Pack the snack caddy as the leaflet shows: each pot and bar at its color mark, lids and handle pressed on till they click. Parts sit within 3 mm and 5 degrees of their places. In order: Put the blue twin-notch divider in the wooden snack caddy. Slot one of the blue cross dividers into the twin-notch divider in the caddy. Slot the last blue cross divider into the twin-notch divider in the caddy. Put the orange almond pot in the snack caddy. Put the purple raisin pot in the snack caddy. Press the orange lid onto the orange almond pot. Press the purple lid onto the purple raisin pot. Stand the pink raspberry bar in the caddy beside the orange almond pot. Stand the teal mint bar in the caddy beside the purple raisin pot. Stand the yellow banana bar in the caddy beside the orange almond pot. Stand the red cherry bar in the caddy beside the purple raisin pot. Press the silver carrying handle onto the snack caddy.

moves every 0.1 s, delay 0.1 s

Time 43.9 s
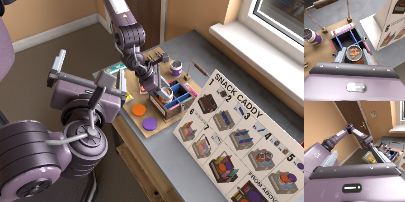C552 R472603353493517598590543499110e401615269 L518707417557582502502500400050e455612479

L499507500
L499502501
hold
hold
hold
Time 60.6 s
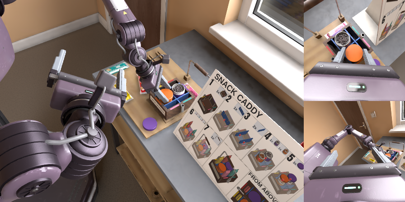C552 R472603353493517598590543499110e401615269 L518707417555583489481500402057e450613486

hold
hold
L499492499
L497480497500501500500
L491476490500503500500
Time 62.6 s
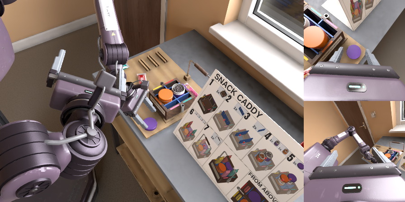C552 R472603353493517598590543499110e401615269 L502719395554581478461500408070e456619476

L501515499
L499511501
L498507500
L499503500
hold
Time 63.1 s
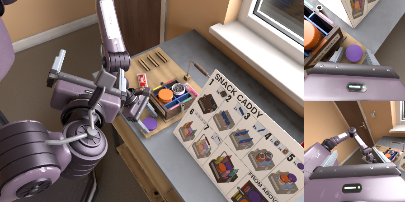C552 R472603353493517598590543499110e401615269 L502724395554581478462500408070e456622474

L499500501
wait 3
L499499500500500500460
L499499500500500500460
L500499500500500500460
hold
hold
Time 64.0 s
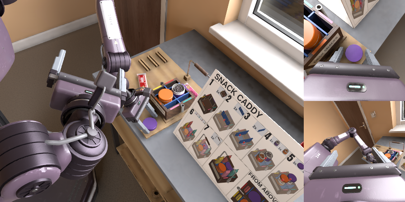C552 R472603352493517598590543499110e401615269 L502724395553582478462500408061e456622474

L499499501500500500460
L499499501500500500490
L499499500500500500490
L499497500500500500490
L499492500
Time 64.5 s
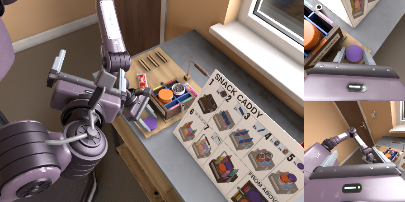C552 R472603353493517598590543499110e401615269 L502724395553582478461500408054e456622474

L501483502
L503474505500498499500e499488506
L506465508500496500500e499483508
L511458512500494500500e497482509
L516459518500492500500e496482510
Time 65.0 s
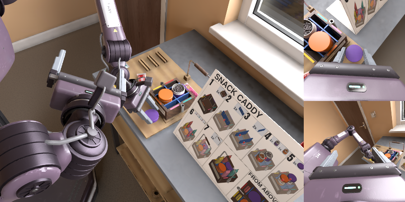C552 R472603352493517598590543499110e401615269 L506706399555581481468500405054e455615479

L522464525500489500500
L527475531500486500500
L531488535500484500500
L533499537501483500500
L532506537501483500500
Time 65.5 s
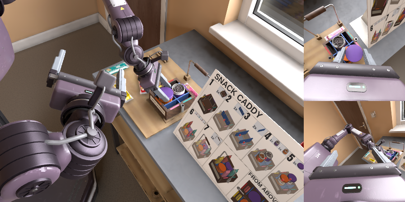C552 R472603353493517598590543499110e401615269 L521698415558582496493500400054e453611483

L527509531500486500500
L519511523500490499500
L510509514500494499500
hold
hold
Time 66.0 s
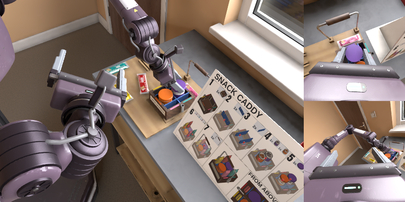C552 R472603353493517598590543499110e401615268 L531703426558582505509500400054e454613481

L499499500
hold
L499500500
L499501500
L499504500
L499507500
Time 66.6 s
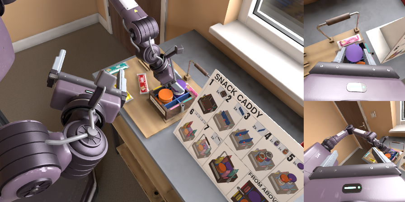C552 R472603353493517598590543499110e401615269 L531703426558581505509500400054e454614481

L499508500
L499509500
L499509500
L498509500
L498510500
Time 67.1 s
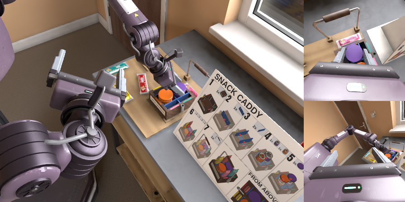C552 R471603353493517598590543499110e401615269 L531707426559581506510500400055e454615480

L498510500
L498507500
L498502500e502498497
L498500500
L498499500
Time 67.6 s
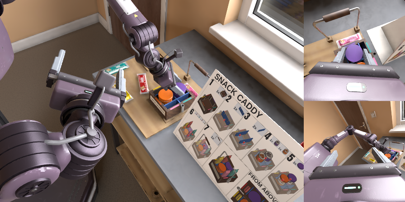C552 R472604353493517598590543499110e401615269 L531707426558581506509500400054e454615480

hold
hold
hold
hold
L498499500500500500515
hold
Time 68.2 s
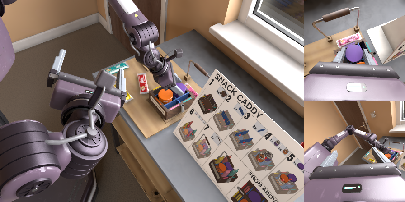C552 R472603353493517598590543499110e401615269 L531707426558581505509500400054e454614480

hold
hold
hold
hold
L500498500
L500489500
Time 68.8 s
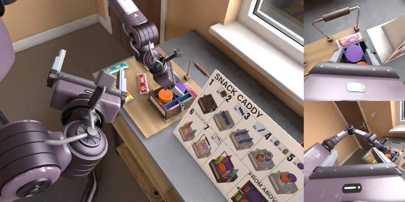C552 R472603353493517598590543499110e401615269 L530707426558581505509500400069e454614480

L499481500
L498485501
hold
hold
hold
L504498506499494505460
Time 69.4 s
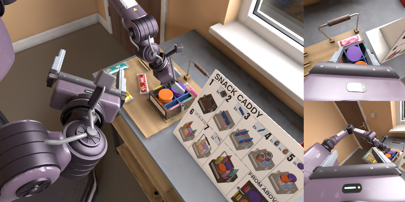C552 R472603353493517598590543499110e401615269 L530702426558581505509500400069e454612481

L508496513499487510460
L512496517498482512460
L513501520496479514500
L512514520495479515500
L511525517494481513460
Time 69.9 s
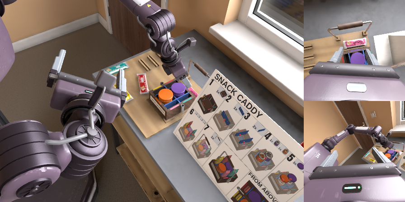C552 R472603353493517598590543499110e401615269 L537702434536592515538500407056e460614469

L508525513495486509460
L504519509497491505473
L501509504
L499502501500499500500
L498499501
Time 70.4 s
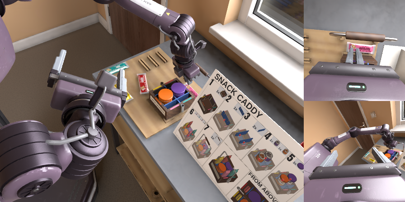C552 R472603353493517598590543499110e401616268 L540713439521597514555500416004e462620460

hold
hold
hold
L503509503
L506518505
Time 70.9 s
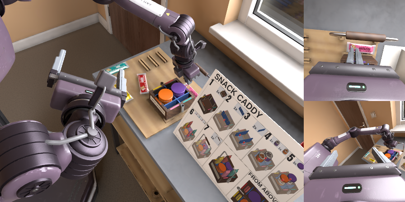C552 R472603353493517598590543499110e401615269 L541714440522597514555500416004e462621458

L503518504
L500513502
L498510500
L497507501
L494503506
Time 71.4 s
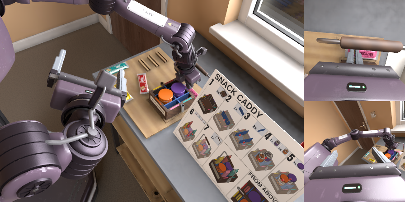C552 R471603352493517598590543499110e401615269 L542722441522597514555500416004e462625453

L491502512500499500500
L488502516
L487502518
L486502519
L486502519
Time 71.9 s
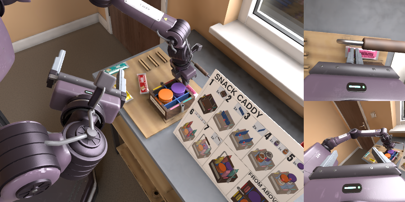C552 R472603352493517598590543499110e401615269 L538722448522597514555500417004e460624465

L487502519
L487502518
L487502517
L489500515
L492492510
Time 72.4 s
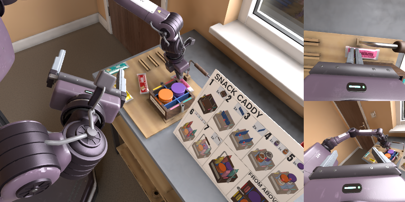C552 R472603353493517598590543499110e401615269 L532722456522597514555500417004e456622475

L496483504500501500500e499489505
L499480501501507498500
L499483501503514496500
L499490501503522493500
L500495501503528491500
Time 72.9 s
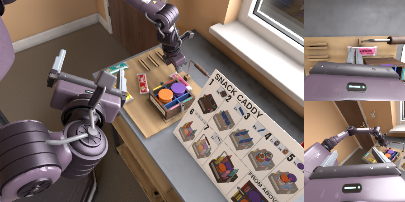C552 R472603353493517598590543499110e401615268 L532714458532594511532500405004e452617484

L500499502502531490500
L500499501501531490500
L499499500500530490500
L498498498499530490500
L498498498497530490500
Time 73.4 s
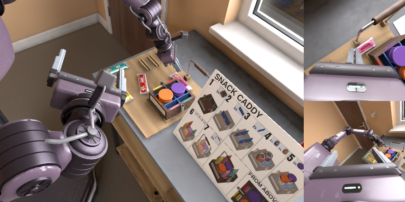C552 R472603353493517598590543499110e401615269 L532714458548587490480500402004e441615497

L498498498496530491500
L497498498496529491500
L496498498495529491500
L495498498494528493500
L495498498493527494500
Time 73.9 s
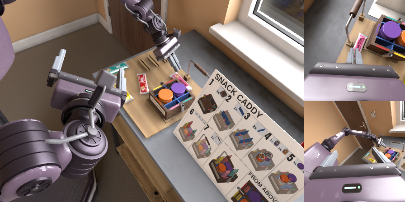C552 R472603353493517598590543499110e401615269 L530713457545575452427500431004e436616501

L495501498494522495500
L496502499496515497500
L497500499498508498500
hold
L499499499
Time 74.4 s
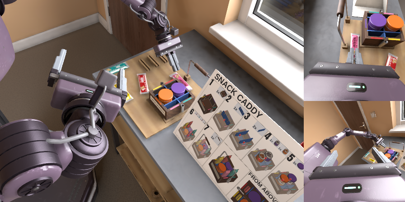C552 R472603353493517598590543499110e401615269 L529714456538571440415500447004e438618498

hold
L499499499500500500540
L499499500500500500540
L499499500500500500540
L499498499500500500540
L499498499500500500540
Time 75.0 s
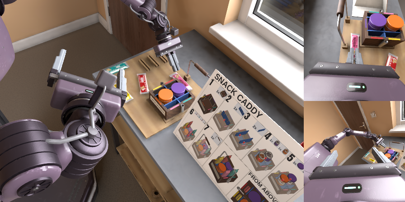C552 R472603353493517598590543499110e401615269 L529714456537571440415500447014e438619498

L499498499500500500531
hold
hold
L499500499
L501506496500499500500
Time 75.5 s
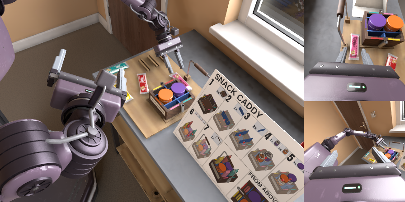C552 R472603353493517598590543499110e401615269 L530714456537571440415500447045e438619498

L502513493
L501517494
L500518498
L499513499
L498508500
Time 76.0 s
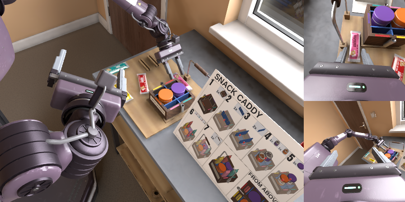C552 R472603353493517598590543499110e401615269 L531723454538571440415500447045e441624494

hold
L499500500
hold
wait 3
L498498499
hold
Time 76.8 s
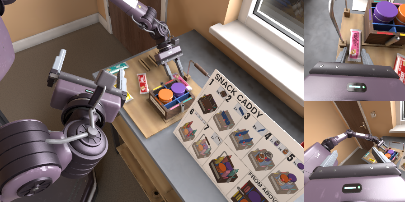C552 R472603353493517598590543499110e401615269 L531724454538571440415500447045e442625493

L498498499
hold
hold
L499498500500500500460
L499498499500500500460
L499499499500500500460
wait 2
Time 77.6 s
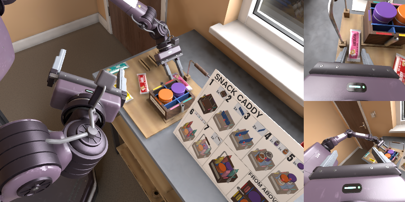C552 R472603353493517598590543499110e401615269 L530724454538571440415500447041e442625493

L499498500500500500465
hold
L499494499
L499487499
L499475500e498484506
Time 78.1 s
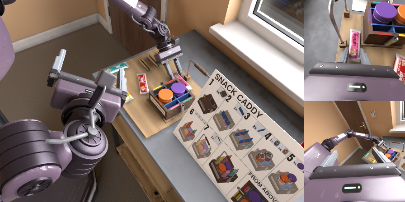C552 R472603353493517598590543499110e401615269 L531722454538571440416500446035e441623494

L498464499
L498455499500499500500
L498450497499497502500
L498454492495491509500
L497462487490483515500
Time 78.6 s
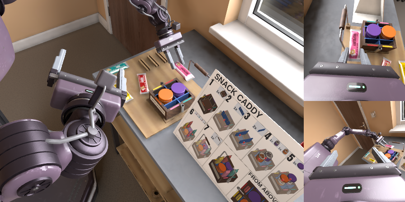C552 R472603353493517598590543499110e401615269 L530701454538571441418496443035e435612502

L496473483488478519500
L495483482487476521500
L496488482486475521500
L495490482486474521500
L495491481487475521500
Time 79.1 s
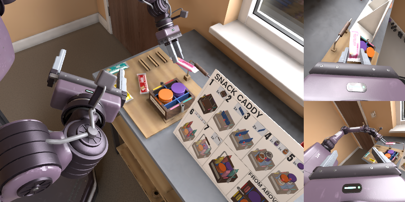C552 R472603353493517598590543499110e401615269 L529690445538571440459455421035e432611504

L495491481487475521500
L496490481486474521500
L495491481486474521500e505499498
L495491481486475521500
L495490482486475521500
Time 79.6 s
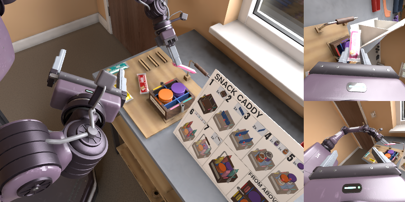C552 R472603353493517598590543499110e401615269 L526685433538571440527430434035e432611504

L495491482487474521500
L495491482487474521500
L495492482486475521500
L495492481486475521500
L495494482486474521500
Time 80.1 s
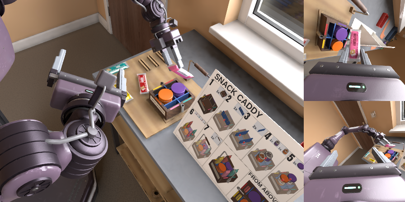C552 R472603353493517598590543499110e401615269 L524681425538571441574438473035e434612503

L495496482486474521500
L495499482486475521500
L496502481486475521500
L495507482486474521500e510504492
L495511483487475520500
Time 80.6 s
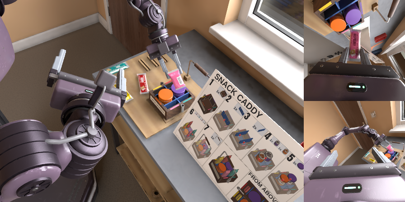C552 R472603353493517598590543499110e401615269 L523681414539571441592473528035e437614500

L496511486489480516500
L496510490492486512500
L498505495496492506500
hold
hold
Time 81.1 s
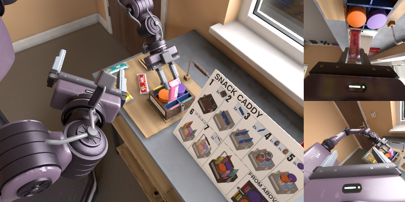C552 R472603353493517598590543499110e401615269 L521686409539571441583500556035e439617498

hold
hold
hold
L499500501
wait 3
L499502500
L499505500
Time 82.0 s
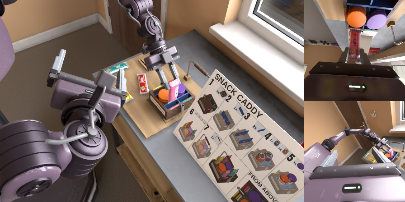C552 R472603353493517598590543499110e401615269 L521686409539571441583500555035e439617498

L499509500
L499512500
L499517500499500500500
L498522500
L498523499500500500500
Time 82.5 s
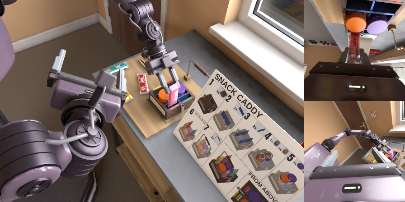C552 R472603353493517598590543499110e401615269 L521694409539571441583500555035e439620497

L499520499
L499513500
L498506500
L499502500
L499500500
